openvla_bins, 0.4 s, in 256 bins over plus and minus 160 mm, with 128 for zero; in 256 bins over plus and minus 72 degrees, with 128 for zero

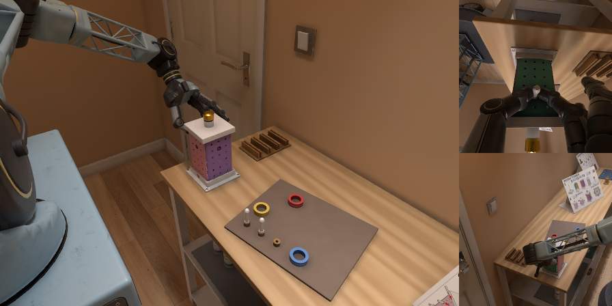R -103 -76 1009, 45 89 3, 78 -40 47, 4, tips 0 -15 175, 30 96 176, 0 12 178, -30 94 176. Base. Camera 1474, -3 -82 -57

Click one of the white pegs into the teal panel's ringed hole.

129 129 127 128 128 128 14 128 115 133 128 129 128 128 148 136 128 128 128 128 128 128
